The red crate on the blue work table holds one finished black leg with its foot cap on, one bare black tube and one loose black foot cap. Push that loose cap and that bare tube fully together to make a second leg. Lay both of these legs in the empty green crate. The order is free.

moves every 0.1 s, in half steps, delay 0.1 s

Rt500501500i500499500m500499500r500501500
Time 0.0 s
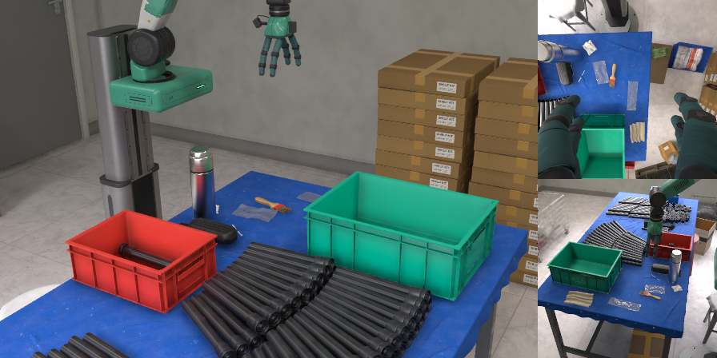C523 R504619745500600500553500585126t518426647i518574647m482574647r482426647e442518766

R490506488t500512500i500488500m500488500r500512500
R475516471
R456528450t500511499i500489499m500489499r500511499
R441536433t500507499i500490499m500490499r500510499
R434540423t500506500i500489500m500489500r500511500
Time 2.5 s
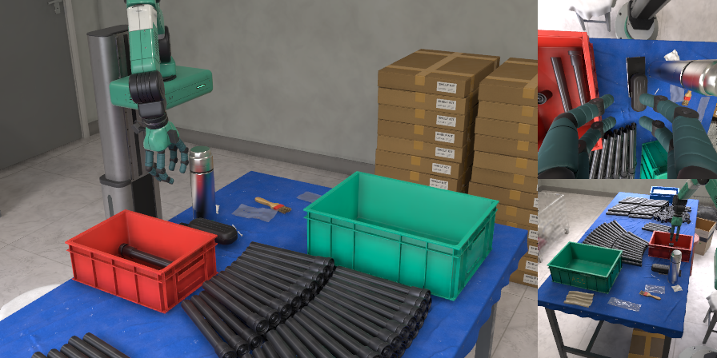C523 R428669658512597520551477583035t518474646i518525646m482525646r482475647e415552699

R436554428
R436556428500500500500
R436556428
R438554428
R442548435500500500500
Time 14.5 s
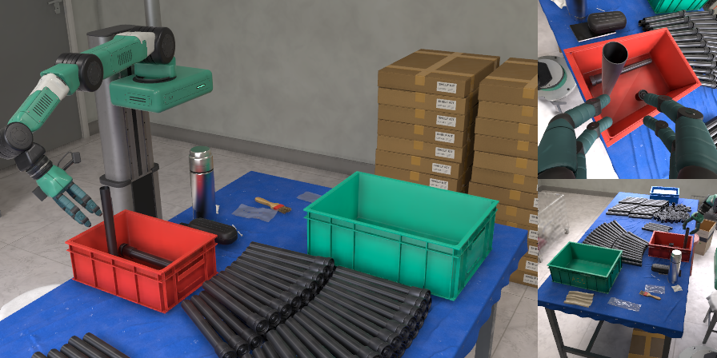C523 R384680622555583507552472419046t519469646i518531647m482531647r482469647e372605686

R539514474486480534500
R545518475486480534500
R553520477486480534500
R559524478486480534500
R561526478488480532500
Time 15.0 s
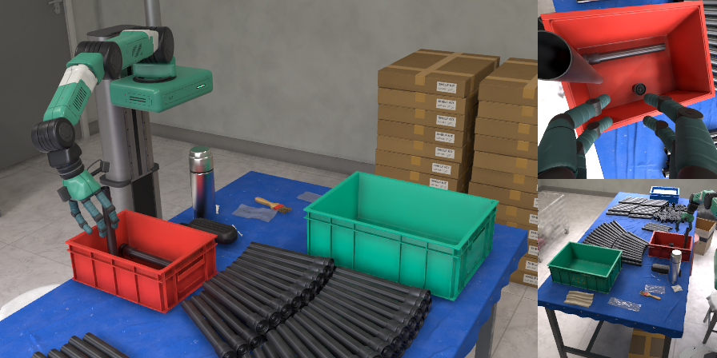C523 R394684616527596504572482434046t519469646i518531647m482531647r482469647e388597683

R556524480489482530500
R548520482489484527500
R537514488491488519500
R523510494494494511500
R509504497497498506500
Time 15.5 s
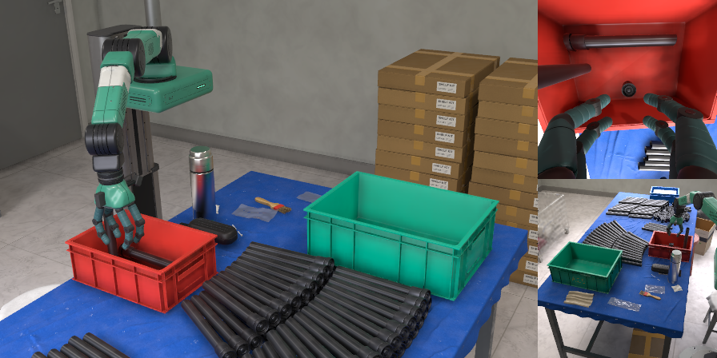C523 R406690611504600497584495447046t519469646i518531647m482531647r482469647e403596682

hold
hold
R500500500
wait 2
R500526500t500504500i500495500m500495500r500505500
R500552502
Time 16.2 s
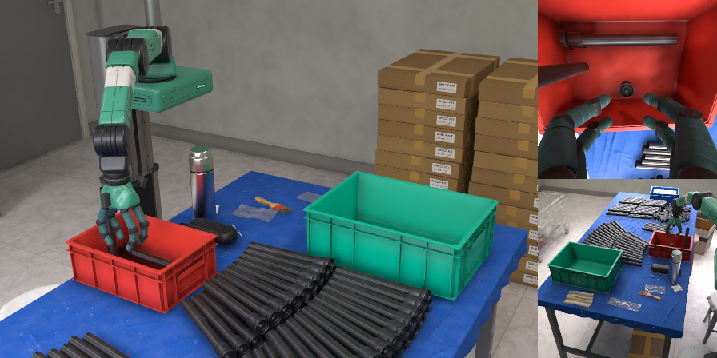C523 R407691611501600495585496447046t519469646i518531647m482531647r482469647e405596682

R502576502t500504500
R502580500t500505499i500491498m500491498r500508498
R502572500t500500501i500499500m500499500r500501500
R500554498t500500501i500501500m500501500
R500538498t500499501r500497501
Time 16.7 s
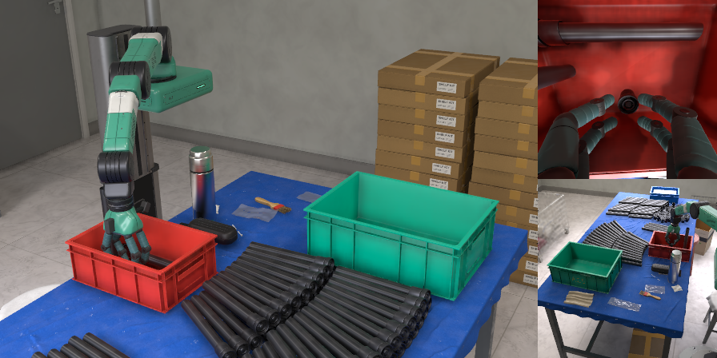C523 R407708611501600496585497447033t519474646i518523646m482523646r482476646e405610681

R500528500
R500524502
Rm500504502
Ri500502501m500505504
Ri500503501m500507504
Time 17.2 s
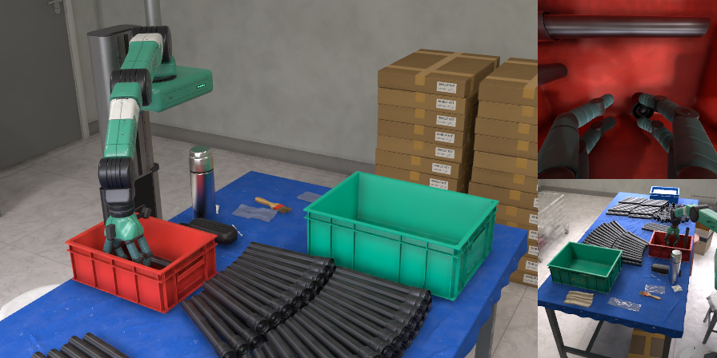C523 R408711610502600494585495448034t519474647i518524646m482522644r482474647e405616682

Rm500508504
R497510506t500498499i500506501m500511504r500498500
R497494506t500498500m500512505
R504478501502500502500i500506501m500513505
R515466495496500501500i500502500m500511503
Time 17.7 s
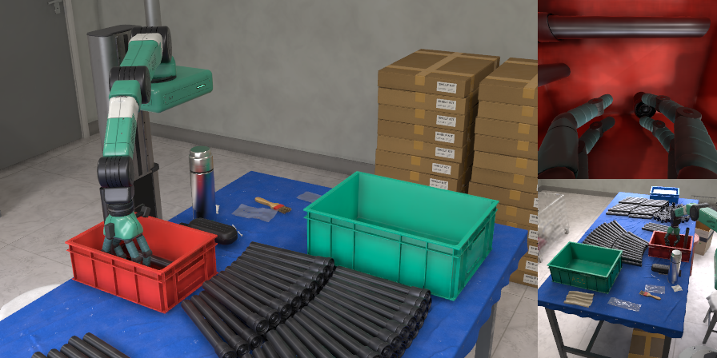C523 R407710610502600494585496448041t519472647i518529647m482529647r482473647e405614681

R524468488491500503500i500499500m500500499
R529480485489500502500m500495498
R525494486492500501500i500498500m500493498
hold
hold
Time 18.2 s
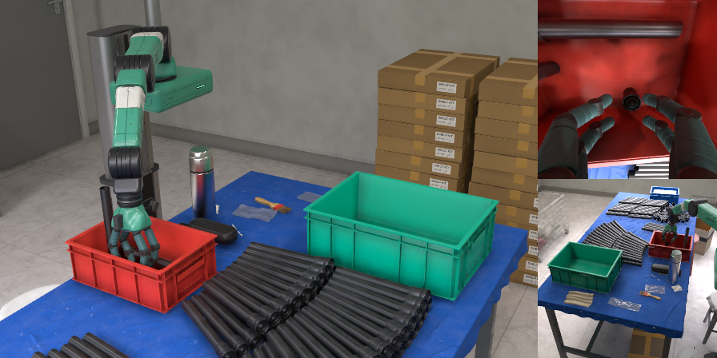C523 R413704607501599488585493448041t519472647i518529647m482530647r482472647e409606681

hold
R503516494498500498500t500504499i500496499m500495499r500504499
R506528489497500495500t500508498i500490498m500490498r500510498
R506534491497500495500t500503499i500496499m500496499r500504499
R503530492t500499501i500501501m500501501r500498501
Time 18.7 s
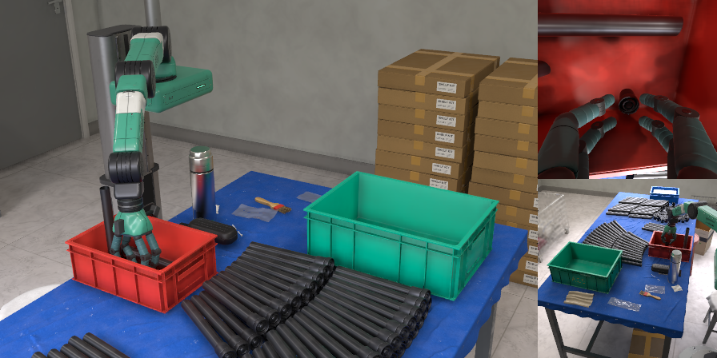C523 R414708606503599486585491448030t519477646i518523646m482523646r482478646e409610681

R501526496i500504501m500504501
R501522496t500498501
R500512498
Rm500501500
R500500500
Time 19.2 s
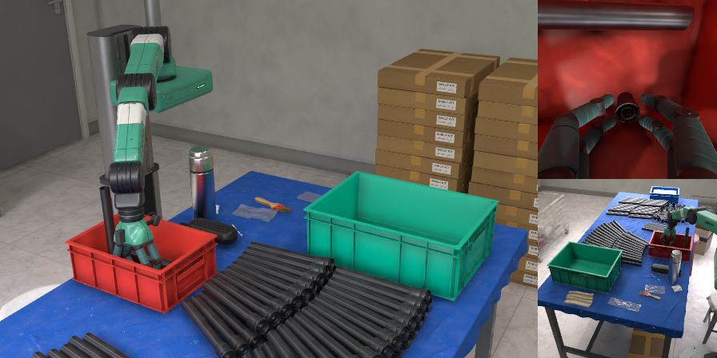C523 R414713605503599486585490448035t519474647i518526647m482525647r482474647e409619682

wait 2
Rt500506500i500489500m500489500r500511500
hold
Rt500506500i500495500m500495500r500506500
Rt500506500i500496500m500496500r500504500
Rt500503499i500496499m500496499r500505499
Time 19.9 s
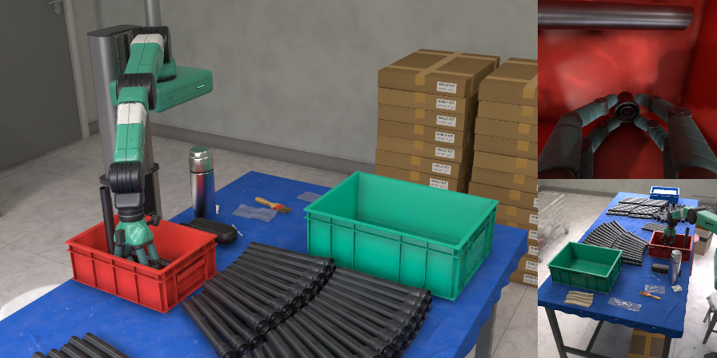C523 R414713605503599486585490448021t519480647i518517647m482517647r482483647e409619682

Rt500509496i500485494m500485494r500515494
Rt500515492i500476488m500475488r500524488
Rt500515493i500477489
R500488502t499513495i500480491m500481492
R499464506t499514494i500477489m500480490r500523488
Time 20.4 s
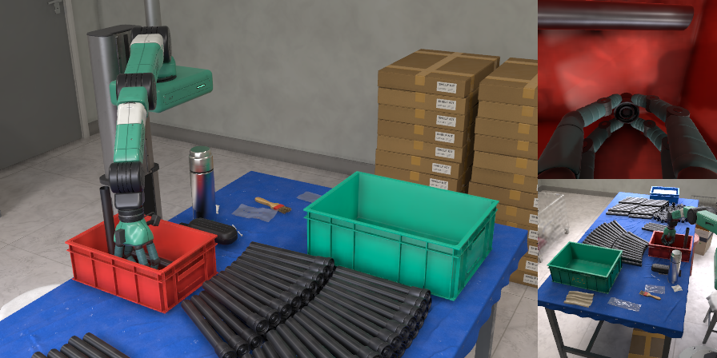C523 R414713605503599486585490448012t519485645i518513645m482512645r482486645e409619682

R500438512500506500500r500524488
R500420520502518498500r500523489
R501410529504528499500t499513494i500478490m500481491
R500402535504536499500r500522489
R497402538505538497500
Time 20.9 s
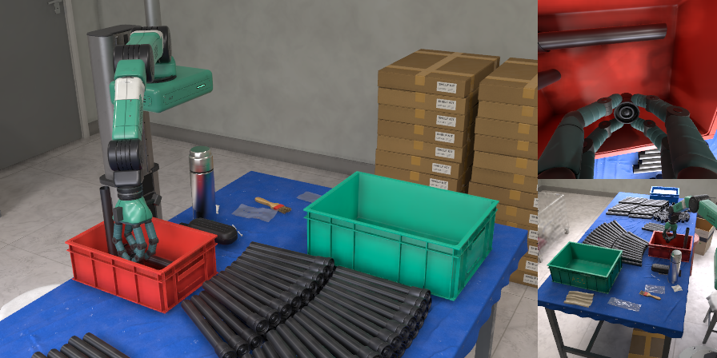C523 R414698609502599486579490439012t519486645i518513645m482512645r482487645e409597682

R491406537507540497500
R484416534507540497500
R478424531506540499500
R472432532506540499500
R466438531506540499500
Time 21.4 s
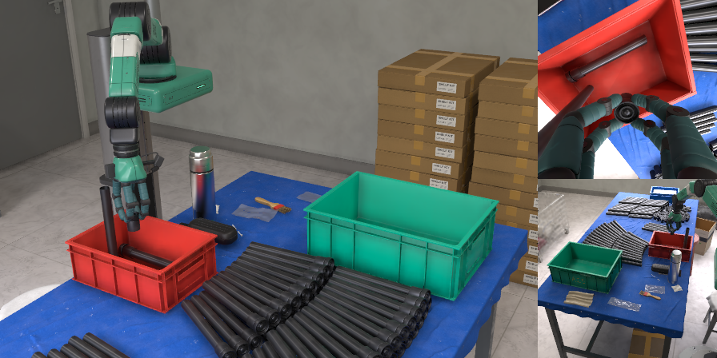C523 R411675618500599489553491416012t519486645i518513645m482512645r482487645e408572688

R462440530507542497500
R463442528507542497500
R463442528504540499500t499512495i501479490m501482492r501522490
R465442528504540499500
R462444530504540499500
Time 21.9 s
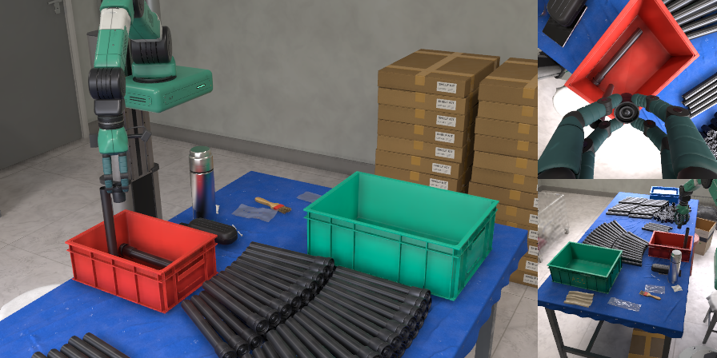C523 R402660625499600494519494402012t519486645i518513645m482512645r482487645e403559694

R460452531507540497500
R460460531507538497500m501482492r501521490
R460470531506536499500i501479491m501482492r501521490
R466478529504530499500i501479491m501482492r501521490
R474486522502522498500i501479491m501483492r501521490
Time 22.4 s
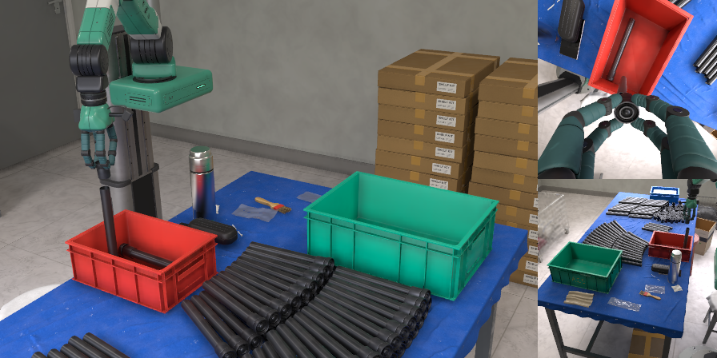C523 R392648633500600499485499401012t519486645i518513645m482512645r482487645e398549701

R485492514502514500500
R493496505
Rt499511495i501480490m501483492r501520490
Ri501480491m501483493r501520491
hold
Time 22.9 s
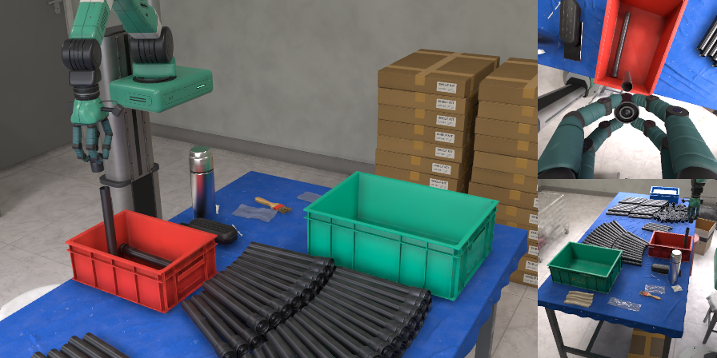C523 R389646637500600500474500404012t519485645i518513645m482512645r482487645e396547703

hold
R511520498498500502500i501480490m501483492r501520490
R517538495495500503500i501480491m501483493r501520491
R519544495497500506500i501480491m501484493r501520491
R513538496497500506500i501480491m501484493r501520491
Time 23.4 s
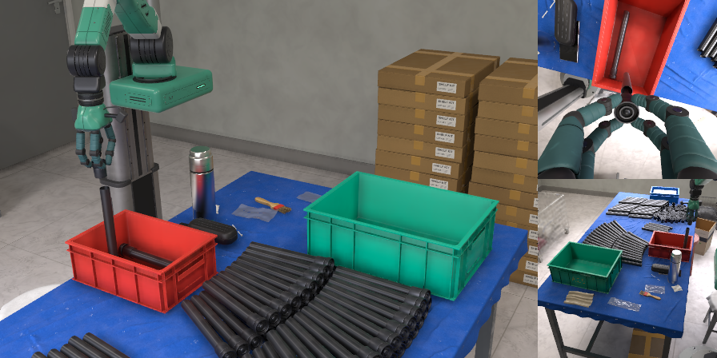C523 R391651636498600498474498404012t519485645i518513645m482512645r482487645e397548702

R506532499t498511496i501481491m501484493r501520491
R502524500i501481491m501484493r501520491
R500518500i501481491m501484493r501520491
R500514500t499510495i501481491m501485493r501519491
Rt499510496i501482492m502485494r501519492
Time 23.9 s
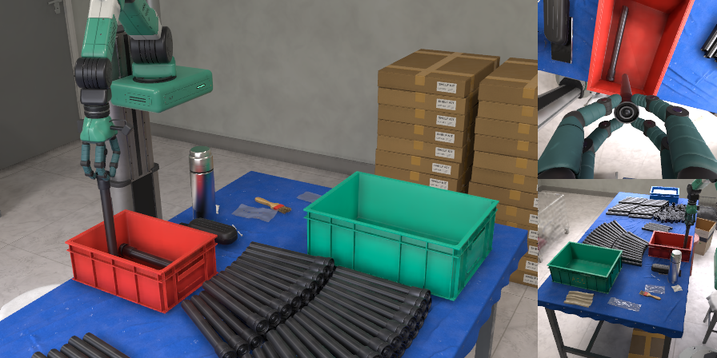C523 R392658636496600497474497404012t519485645i518513645m482512645r482487645e398551699

Ri502482492m502486494r502518492
R500504500i502482492m502485494r502519492
Ri502482491m502485493r502519491
Ri502482491m502485493r502519491
R500516500500500498500t499505498i501490496m501492497r501510496
R500540500t500501500i500500501m500500501r500501500
R500566500503500496500t500498500i500502500m500502500r500498500
R500582498505500497500t500496500i500504500m500504500r500496500
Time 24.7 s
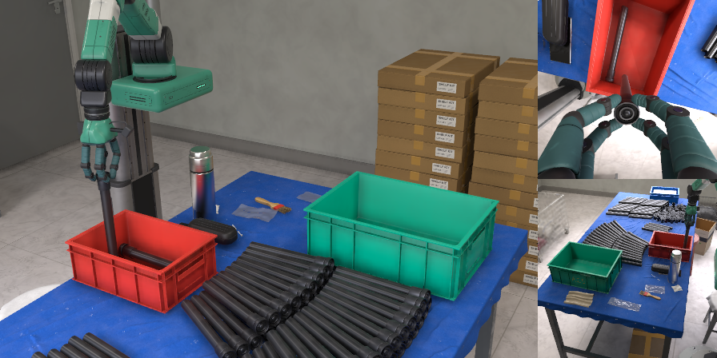C523 R392660636497600497474496404013t519485645i518514645m482512645r482486645e398553698

R498570498503500496500t500487501i500513501m500515501r500486501
R498560502503500496500t500487501i500516501m500517501r500484501
R500548500t500490501m500514501
R500534498t500495500
R500522500
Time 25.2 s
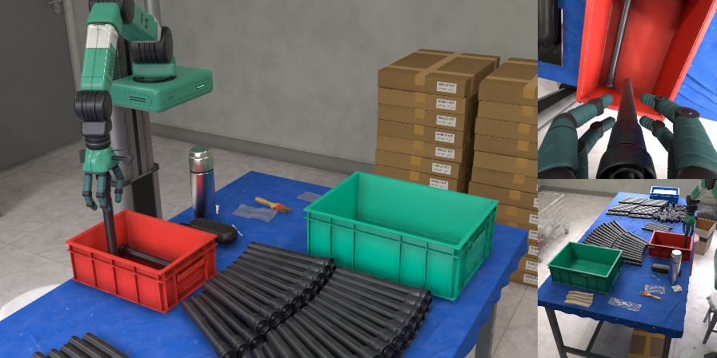C523 R392678636500600500474500404040t519472646i518528646m482527646r482472646e396564692

R500516502m500502500
R500518500t500499500
R500524500
R500530502
R500536502
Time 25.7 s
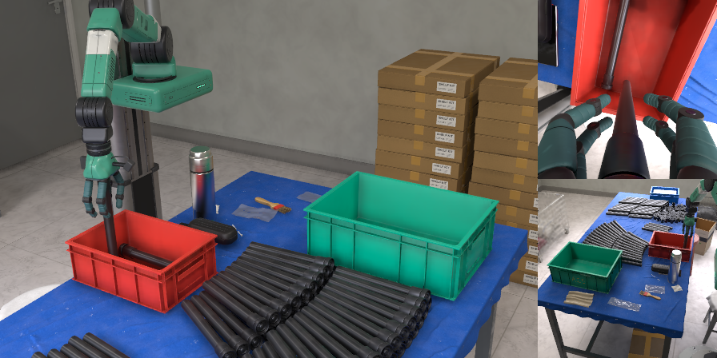C523 R392680635500600499474499404045t519469646i518531646m482531646r482470646e396566690

R502536502
R501528504
hold
hold
hold
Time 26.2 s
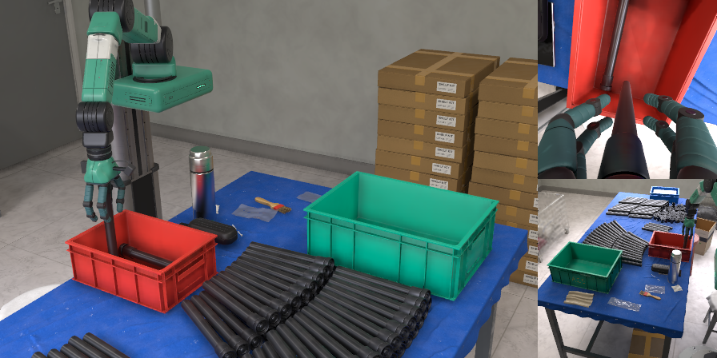C523 R392683635500600499474499404045t519469646i518531646m482531646r482470646e396568690

R502526502
R502534502
R501542504
R499542504
R499534504
hold
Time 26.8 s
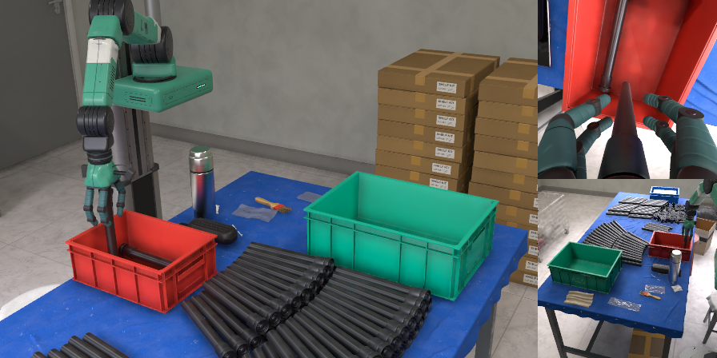C523 R392686635500600499474499404045t519469646i518531646m482531646r482470646e396570689

hold
hold
hold
R501512504
R501494504502500498500
R500480502499500492500
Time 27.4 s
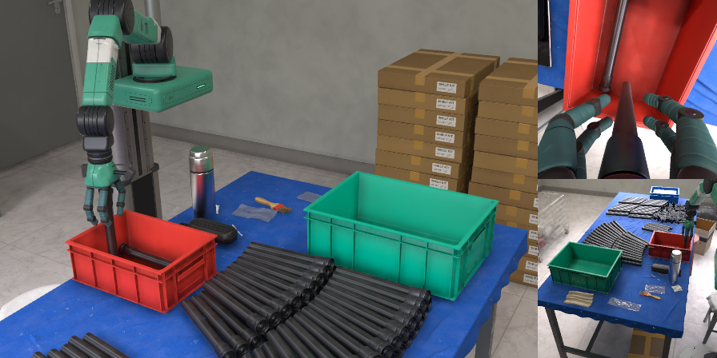C523 R392686635500600499474499404045t519469646i518531646m482531646r482470646e396570689

R497470504497500483500
R495470503493500472500
R496482501490500464500
R494492501489500459500
R494498501489500459500
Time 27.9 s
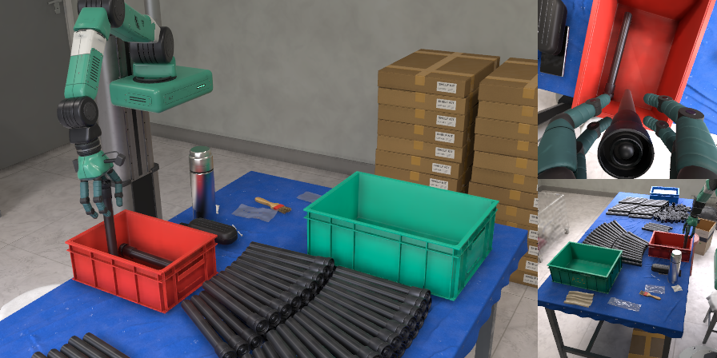C523 R392680636521598494474500404045t519469646i518531646m482531646r482470646e390565692

R496502501489500459500
R496504501491500460500
R496504501489500457500
R494504501489500459500
R494504501489500459500
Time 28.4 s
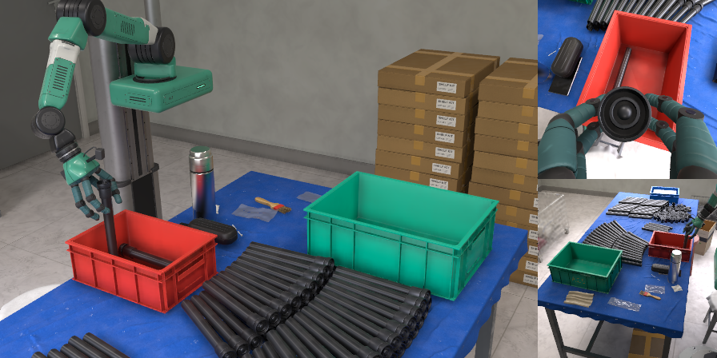C523 R392680636553583485473500404045t519469646i518531646m482531646r482470646e376571693

R496506501489500459500
R496508501489500459500
R496508501489500459500
R496510501489500459500
R498514502489500459500
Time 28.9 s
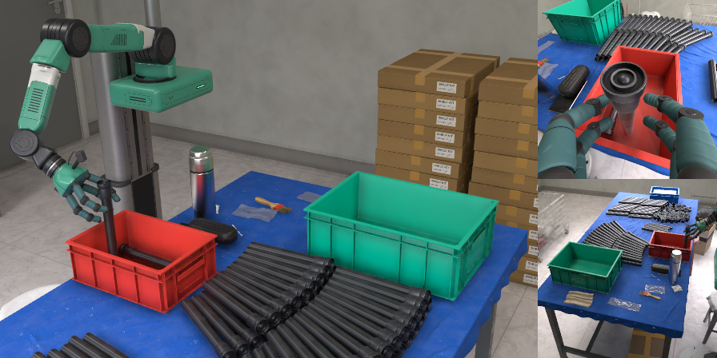C523 R391681636578559479474500404045t519469646i518531646m482531646r482470646e364584693

R498514502489500459500
R498514502489500459500
R498514502489500459500
R498516500489500459500
R498514500489500461500
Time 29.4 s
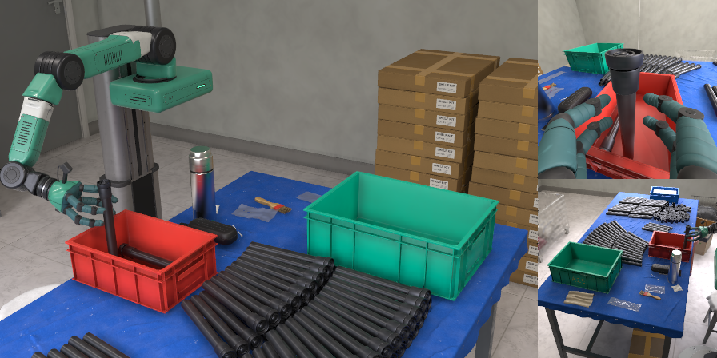C523 R391683636593526475474500403045t519469646i518531646m482531646r482470646e356606693

R498514500490500466500
R500510502493502472500
R502508502495502481500
R500502500498500489500
hold
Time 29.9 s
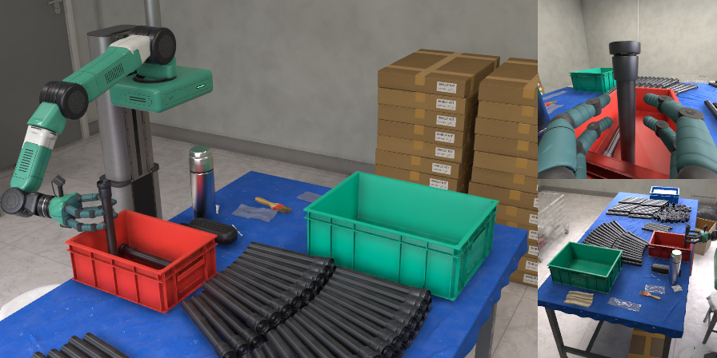C523 R391685636596501474474500404045t519469646i518531646m482531646r482470646e355627696

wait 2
Rt500504500i500496500m500495500r500504500
hold
Ri500496500r500504500
Rt500504500i500496500m500496500r500504500
Ri500496500m500496500r500504500
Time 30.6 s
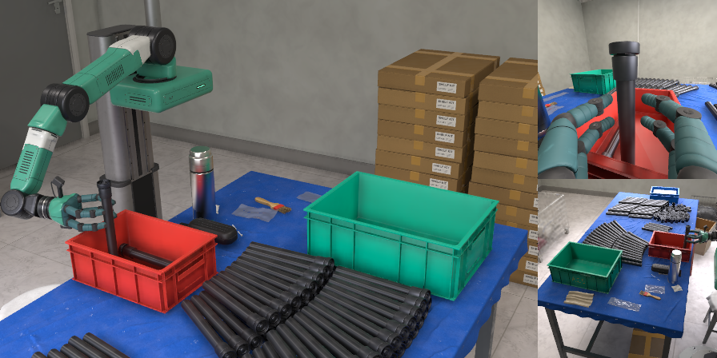C523 R391685636597500474474500403038t519473646i518527646m482527646r482473646e356629696

Rt500504500i500496500m500496500r500504500
Rt500504500i500496500m500496500r500504500
Ri500496500m500496500r500504500
Rt500504500i500496500m500496500r500504500
Ri500496500m500496500r500504500
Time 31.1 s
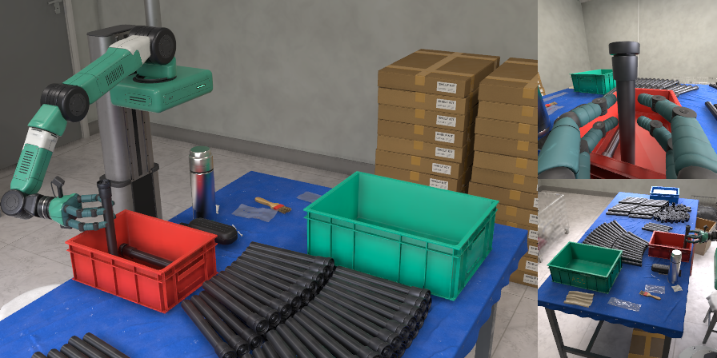C523 R391685636597500474474500403027t519479646i518522646m482521646r482478646e356629696

Rt500504500i500496500m500496500r500504500
Rt499500500i500499500m500499500r500501500
Rt500508497i500488495m500487495r500513495
Rt500516493i500476489m500475489r500524489
Rt500522490i500469484m500469484r500531484
Ri500471486
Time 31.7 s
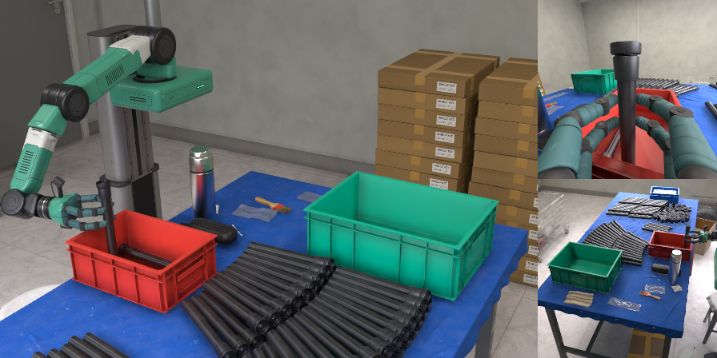C523 R391685636597500474474500403020t519482646i518518645m482518646r482482646e356629696

R502488500t500520491
R502464500
R520446500501496506500
R550442503501488514500
R583444503502482525500
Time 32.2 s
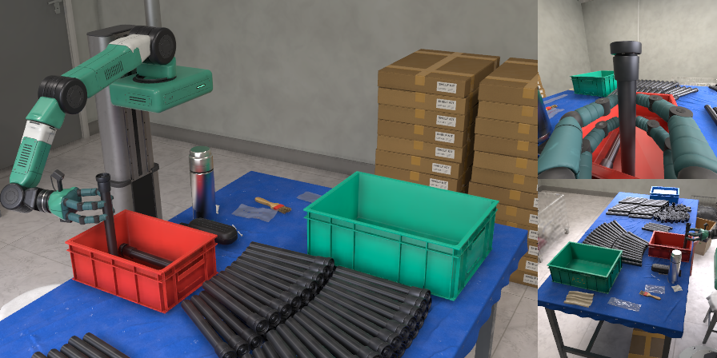C523 R392679636597501475475500403019t519482645i518517645m482517645r482482645e356620695

R601446504503478529500
R609448505502476533500
R609450505502474533500
R609446503502474533500
R609448503504474533500
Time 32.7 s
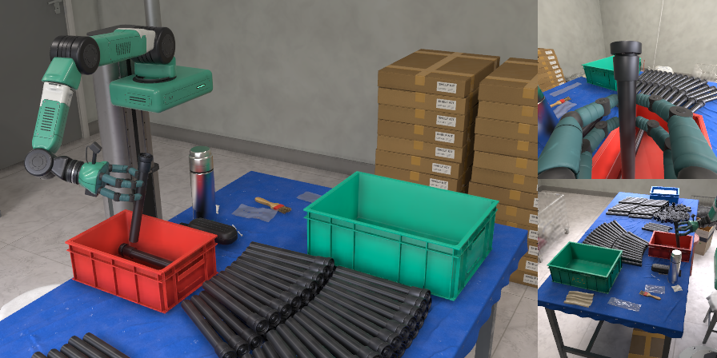C523 R417666637596526493493498400019t519482645i518517645m482517645r482482645e372592688

R611448503502476533500
R613452506502476533500
R614458508498476532500
R616464510496478532500
R617474515493480529500
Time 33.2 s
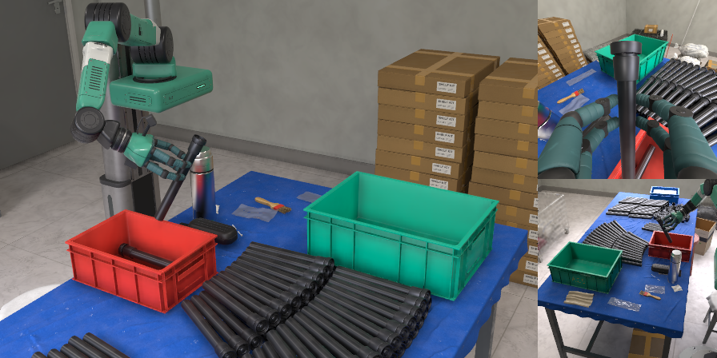C523 R445655639584552513515501401019t519482645i518517645m482517645r482482645e396573688

R617484519489482528500
R618492521483482527500
R617500525481482525500
R617506527479484525500
R617510527477484524500
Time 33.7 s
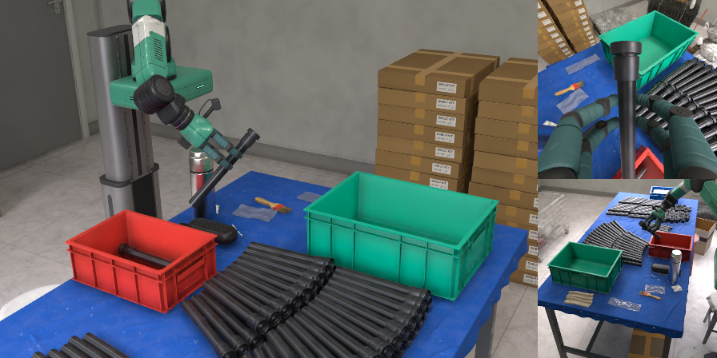C523 R474652644566573519532496405019t519482645i518517645m482517645r482482645e421563693

R617510527476484522500
R617512527476484520500
R617512529474486518500
R615512528473486514500
R617512529470484509500
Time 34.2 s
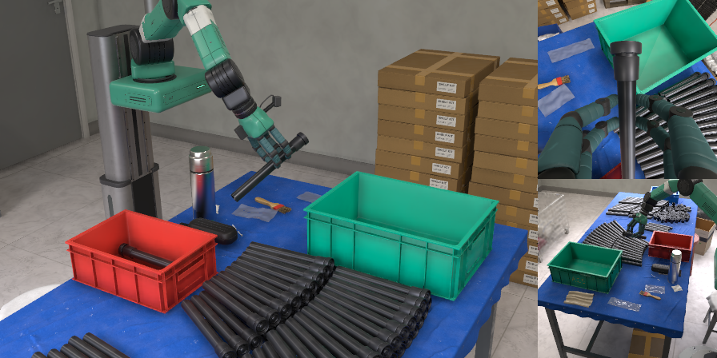C523 R504655651548587510546485413019t519482645i518517645m482517645r482482645e444562702

R617512527469484505500
R617514527465484502500
R615514528464484500500
R613514528464484498500
R613514526462484495500
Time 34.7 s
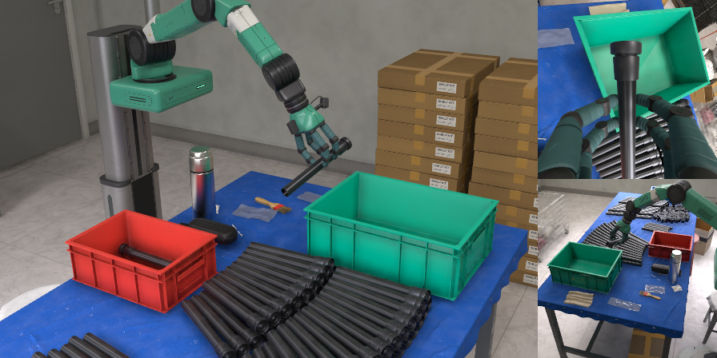C523 R533659657543590491559464427019t519482645i518517645m482517645r482482645e462567712

R613518526464482496500
R611516526464484496500
R601512516470486495500
R586506497480492497500
R566504481490496498500
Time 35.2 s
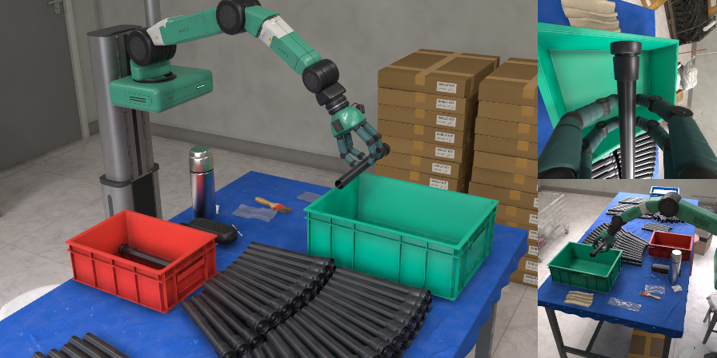C523 R562663663549583472566444451019t519482645i518517645m482517645r482482645e477578722

R549502476
R530500481
R514498490
hold
hold
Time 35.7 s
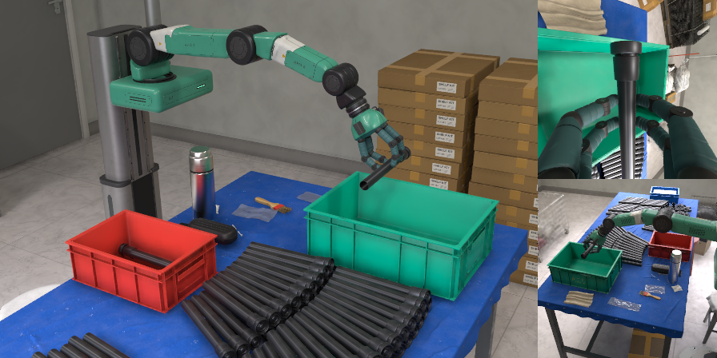C523 R573663659550581470567442454019t519482645i518517645m482517645r482482645e482598722

hold
R500502498
R500510500e500510500
R500522500e498520502
R500532500e500530500
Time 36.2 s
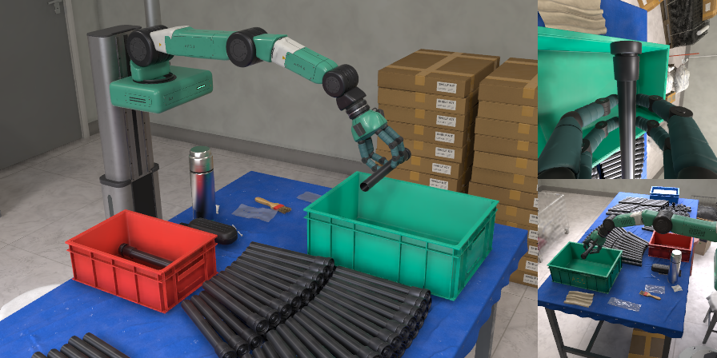C523 R573665658550581469567441454019t519482645i518517645m482517645r482482645e482599721

R500542500e500538500
R500546500e500544500
R500544500e500542500
R500538500e500538502
R500536500e498536502
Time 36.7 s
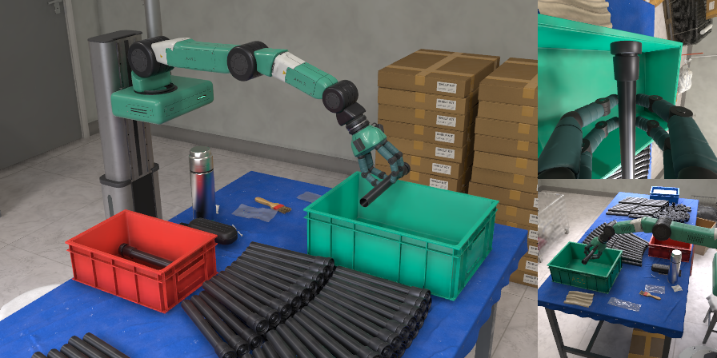C523 R573675658550581469567441454019t519482645i518517645m482517645r482482645e482609721

R500540500e498540502
R500542500e500542500
R500538500e500538500
R500532500e498534500
R500536500e498536502
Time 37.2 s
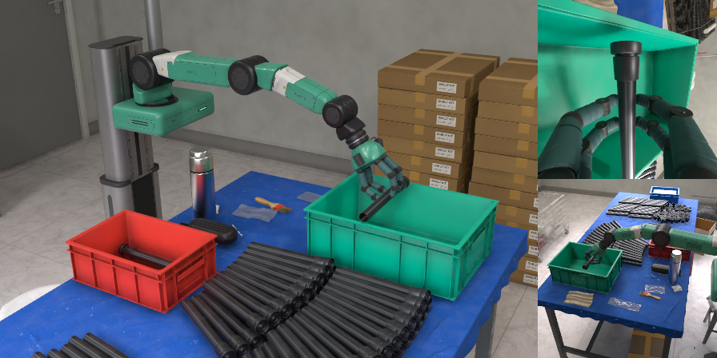C523 R573685658550581469567441454019t519482645i518517645m482517645r482482645e482619721

R500540500e498538502
R500536500e498536500
R500538500e498538502
R500540500e498542502
R500542500e500542500
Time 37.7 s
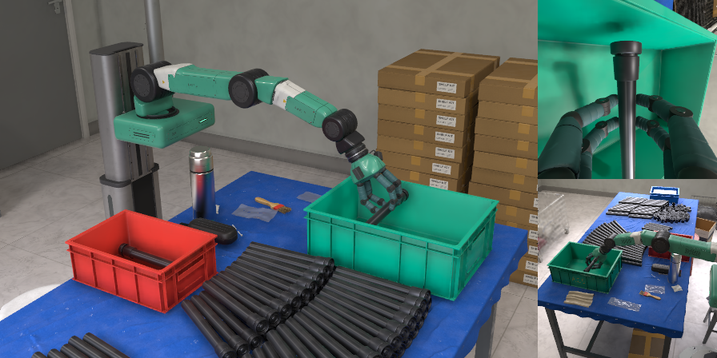C523 R573695658550581469567441454019t519482645i518517645m482517645r482482645e482629721

R500538500e498538500
R500538500e498538502
R500542500e498540502
R500540500e500538500
R500536500e498534502
